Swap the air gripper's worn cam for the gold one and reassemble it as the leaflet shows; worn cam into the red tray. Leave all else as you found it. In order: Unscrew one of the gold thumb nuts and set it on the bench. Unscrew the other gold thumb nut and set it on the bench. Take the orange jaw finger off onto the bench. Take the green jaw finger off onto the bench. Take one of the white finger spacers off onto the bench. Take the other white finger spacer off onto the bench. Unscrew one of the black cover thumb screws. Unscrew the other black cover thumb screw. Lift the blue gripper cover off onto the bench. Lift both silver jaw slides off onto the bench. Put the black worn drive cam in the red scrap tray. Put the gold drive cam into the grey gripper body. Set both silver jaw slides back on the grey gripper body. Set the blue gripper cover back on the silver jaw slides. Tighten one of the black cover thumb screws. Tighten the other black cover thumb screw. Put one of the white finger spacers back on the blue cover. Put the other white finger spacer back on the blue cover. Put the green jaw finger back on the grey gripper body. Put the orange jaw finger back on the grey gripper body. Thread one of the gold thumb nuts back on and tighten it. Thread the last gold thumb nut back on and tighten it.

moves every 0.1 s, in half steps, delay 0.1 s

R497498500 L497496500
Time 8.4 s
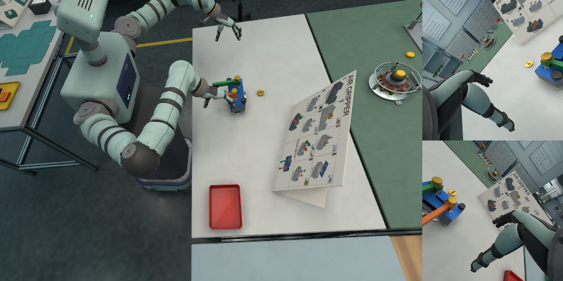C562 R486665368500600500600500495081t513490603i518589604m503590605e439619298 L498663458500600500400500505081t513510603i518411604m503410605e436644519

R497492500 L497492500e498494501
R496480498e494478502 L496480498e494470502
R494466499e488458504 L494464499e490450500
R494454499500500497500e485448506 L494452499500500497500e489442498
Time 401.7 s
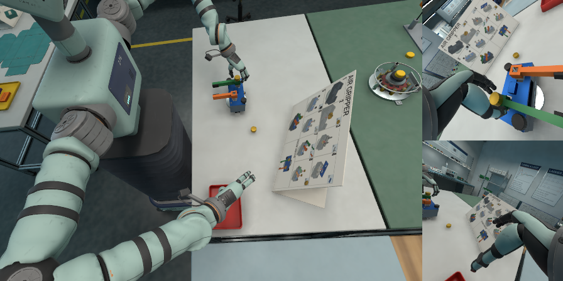C562 R498658292512585551587466536081t513490603i518589604m503590605e421585234 L506684418499600501415498553040t512487604i518435605m503434606e453598481

L499494498500400497500e528538478
L499498498500398497500
L499498498500398497500
L497498500502416499500e549512448
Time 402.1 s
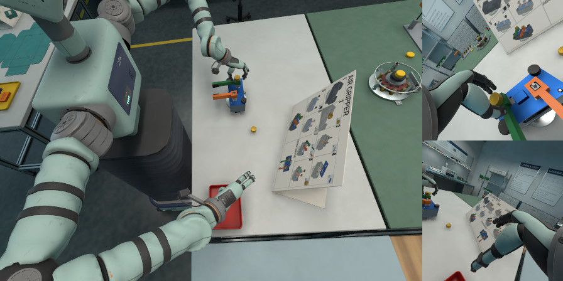C562 R497658291512585551587466536081t513490603i518589604m503590605e421585234 L506683418500600500402500479040t512487604i518435605m503434606e457607478

L497498500501456502500
L496498501501488502500
hold
hold
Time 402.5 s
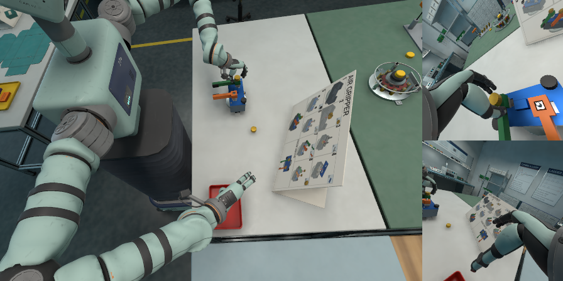C562 R498658291512585551587466536081t513490603i518589604m503590605e421585234 L506683417500600500412500452040t512487604i518435605m503434606e463609471

hold
L500498503t500499500i500502500m500503499
L501500504t500493500i500507500m500508499
Lt500488500i500512500m500513500
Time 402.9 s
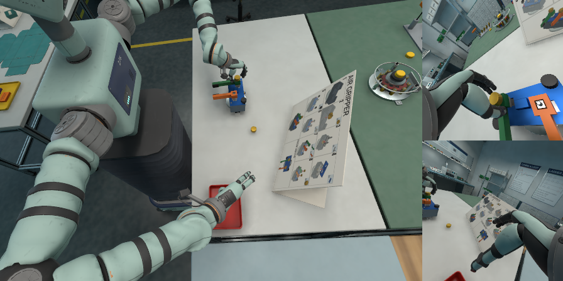C562 R498658291512585551587466536081t513490603i518589604m503590605e421585234 L506683418500600500412500452038t513487604i518436605m503436605e463609471

Lt500488500i500511500
Lt500496500i500506500m500505500
L498496501500506500500t500499499i500501499m500500499
L498498501500540500500t501494498i500503499m500501499
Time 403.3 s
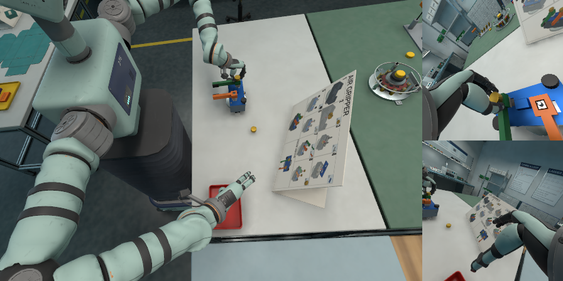C562 R498658291512585551587466536081t513490603i518589604m503590605e421585234 L506683418500600500412500452021t513479605i518445606m503446606e463609471

L498498501500576500500t501488497i500506498m501503499
L498496504500590500500m501504498e451480549
L498496504499594498500t499488497i499508498m500505498
L497496502497596500500
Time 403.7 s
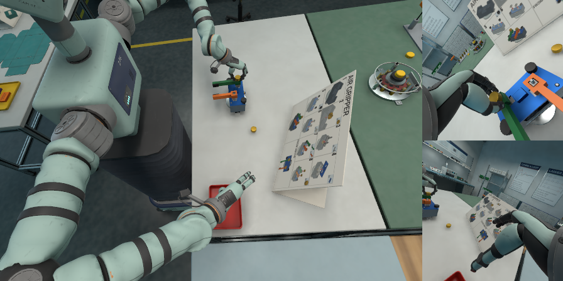C562 R497658291512585551587466536081t513490603i518589604m503590605e421585234 L506684418500600501400499506019t514477604i518446605m504446605e456607479

L497496502498592501500m500505499e485456510
L500496503500568500500
L501496502499544498500
L498496501499536498500
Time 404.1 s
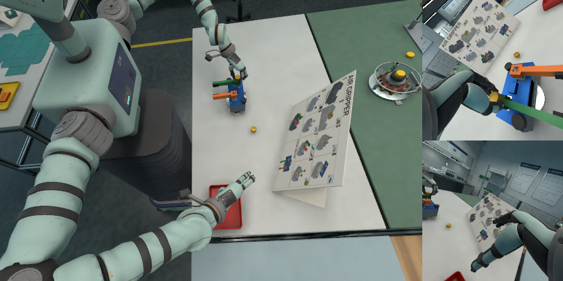C562 R498658291512585551587466536081t513490603i518589604m503590605e421585234 L506684418500600501420499560018t514477604i517446605m503446605e452599482

L497496500498534501500
L498498497498532501500e549420431
L503496500500532497500e562402394
L505492504502534496500e547428408
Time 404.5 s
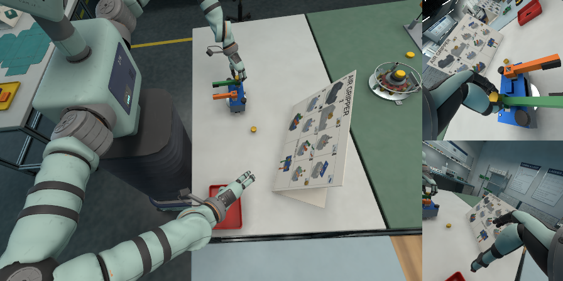C562 R497658292512585551587466536081t513490603i518589604m503590605e421585234 L506684418501600499438501579018t514477604i517447605m503447605e458588474

L500494503503540500500e526472447
L498496504501542502500t496488497e516496474
L498496504501542502500e513502481
L500496503501554502500e517510478
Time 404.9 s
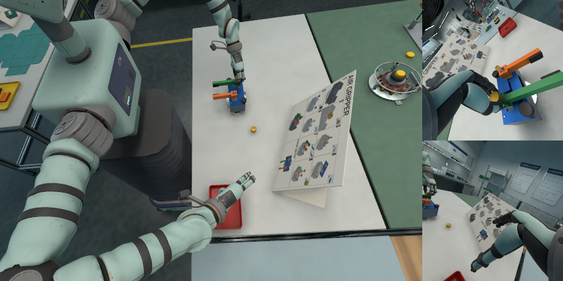C562 R498658291512585551587466536081t513490603i518589604m503590605e421585234 L506684418501600500465501594018t515477604i517446605m503447606e465579461

L498496501500576500500e522526479
L498496501500590500500e520542491
L500496500500594500500e521556495
L500496500502594499500e521560492
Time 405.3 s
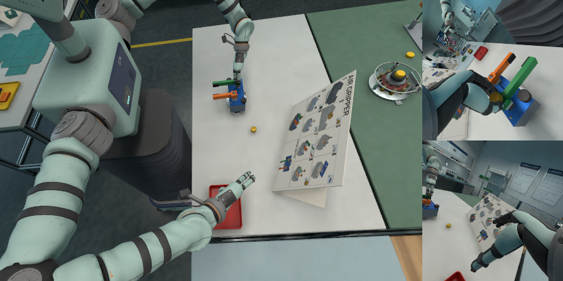C562 R498658291512585551587466536081t513490603i518589604m503590605e421585234 L506684418500600499523501597019t513477605i517446605m503446606e469584458

L500496500502594499500e521558481
L500496500502594499500
L500496500502594499500
L500496497502570499500
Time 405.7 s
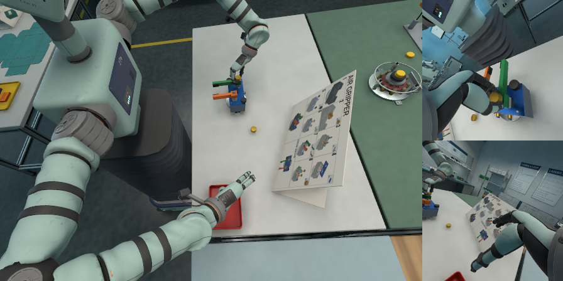C562 R498658292512585551587466536081t513490603i518589604m503590605e421585234 L506684419500600500582500557019t512477605i517446605m503446606e473595453

L500496497500530500500
hold
hold
Lt498489497i500507498
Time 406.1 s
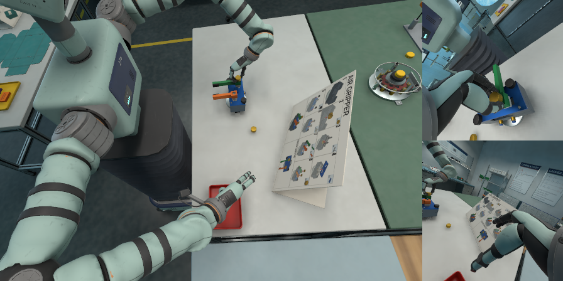C562 R498658292512585551587466536081t513490603i518589604m503590605e421585234 L506684419499600500593500538019t513477605i517446605m503446606e476596446

Lt499495499i500504499m500502499
Lt500501500i499500500m500499500
Li500499500
Lt500501500i500498500m500498500
Lt500502500i500498500m500498500
